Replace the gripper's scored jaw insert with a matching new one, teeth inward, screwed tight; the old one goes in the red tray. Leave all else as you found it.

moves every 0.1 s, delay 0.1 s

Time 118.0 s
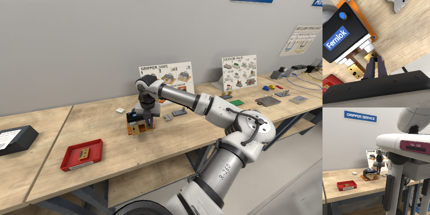C538 R482608348500600500599500483009e557560300

R499500500500555500500
R500500500500555500500
R500500500500554500500e499494498
R500500500500554500500
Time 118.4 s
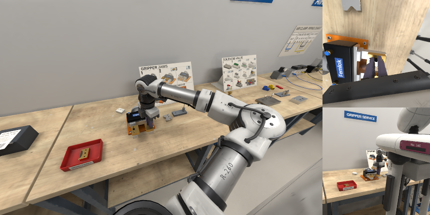C538 R482608348500600500557500418009e556552298

R500500500500554500500e499497499
R500500500500555500500e501502500
R499500500500555500500
R500500500500554500500e500502501
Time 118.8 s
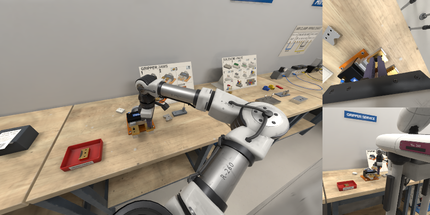C538 R482608348500600500482500402009e556551298

R500500500500554500500e500501500
R500500500500554500500e501504501
R500500499500555500500e500501500
R499500499500555500500e500500500
